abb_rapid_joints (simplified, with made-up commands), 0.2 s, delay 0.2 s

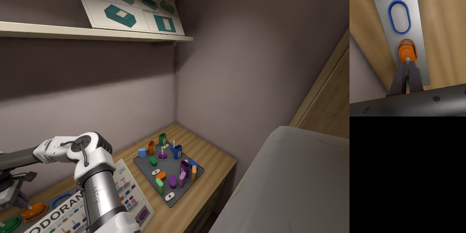R joints 13 102 -104 73 -74 80 155, 817 237 109, 1 0 -100, -99 13 -1, 7. Torso joints 686. Base. Head -42 31. Camera 237 -61 651, 64 -58 -51, -67 -74 0
MoveAbsJ [12.7,102.1,-104.2,72.5,-74.1,80.1,154.7], v10, fine, tool0;
g_MoveTo 7.4;
Set_torso [685.5];
Set_base [0.0,0.0,0.0];
Set_head [-42.4,30.6];

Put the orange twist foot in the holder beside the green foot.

MoveAbsJ [12.6,100.9,-105.2,72.9,-75.0,78.7,155.5], v50, fine, tool0;
g_MoveTo 7.3;
Set_base [0.1,0.0,0.0];
